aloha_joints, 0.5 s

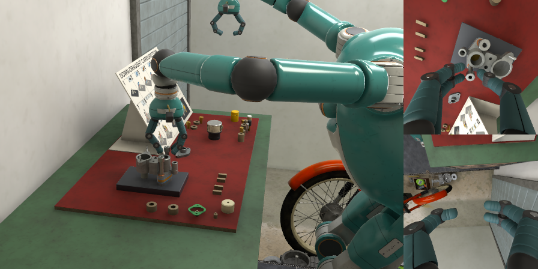R joints 111 85 -60 57 90 -112 -2, 540 -526 297, 1 0 -100, 100 1 1, 42, tips 0 -30 129, 12 29 130, -12 29 130. L joints 112 61 -83 80 -81 84 62, 595 218 115, 0 0 -100, 95 32 0, 21, tips 0 20 146, 12 -18 147, -12 -19 147. Torso joints 394. Base. Camera 304 1259 610, 17 -91 -39, -98 -19 2
[1.952, 1.068, -1.450, 1.399, -1.414, 1.471, 1.078, 0.17, 0.000, 0.020, 0.146, 0.012, -0.018, 0.147, -0.012, -0.019, 0.147, 1.944, 1.485, -1.052, 0.991, 1.573, -1.963, -0.027, 0.34, 0.000, -0.030, 0.129, 0.012, 0.029, 0.130, -0.012, 0.029, 0.130, 0.394, 0.000, 0.000, 0.000]

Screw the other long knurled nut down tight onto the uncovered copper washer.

[1.967, 1.072, -1.474, 1.424, -1.407, 1.452, 2.244, 0.17, 0.000, 0.020, 0.146, 0.012, -0.019, 0.147, -0.012, -0.019, 0.147, 1.944, 1.485, -1.052, 0.990, 1.573, -1.963, -0.027, 0.33, 0.000, -0.030, 0.129, 0.012, 0.029, 0.130, -0.012, 0.029, 0.130, 0.394, 0.000, 0.000, 0.000]
